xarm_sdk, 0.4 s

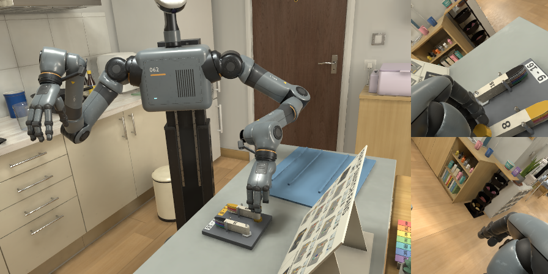R 480 -301 325, 0 1 -100, 100 0 0, 96, tips 17 -13 122, 29 106 123, 6 107 125, -18 107 121. L 506 288 65, 1 1 -100, -96 29 -1, 15, tips 16 -31 123, 25 -61 125, 6 -63 124, -13 -41 57. Base. Camera 1338 241 596, -93 -10 -34, -8 99 -7
right.set_servo_cartesian([479.7, -301.0, 324.7, -179.8, -0.4, 89.7])
right.set_gripper_position(850)
right.move_thumb(16.9, -12.7, 121.9)
right.move_index(29.1, 106.0, 123.5)
right.move_middle(5.6, 107.0, 124.6)
right.move_ring(-18.0, 106.8, 121.1)
left.set_servo_cartesian([506.1, 287.9, 65.2, -179.7, 0.5, -107.0])
left.set_gripper_position(133)
left.move_thumb(16.4, -30.6, 122.9)
left.move_index(24.8, -61.1, 124.6)
left.move_middle(5.6, -63.1, 124.2)
left.move_ring(-13.4, -41.5, 57.4)
base.move(0.0, 0.0, 0.0)

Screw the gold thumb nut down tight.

right.set_servo_cartesian([479.8, -300.9, 324.7, -179.8, -0.3, 89.7])
right.move_thumb(16.8, -12.7, 121.9)
left.set_servo_cartesian([505.4, 290.9, 63.7, -180.2, 0.2, -139.6])
left.set_gripper_position(0)
left.move_thumb(17.6, -44.4, 118.9)
left.move_index(24.8, -54.1, 122.4)
left.move_middle(5.6, -55.1, 121.2)
left.move_ring(-13.4, -42.7, 56.2)
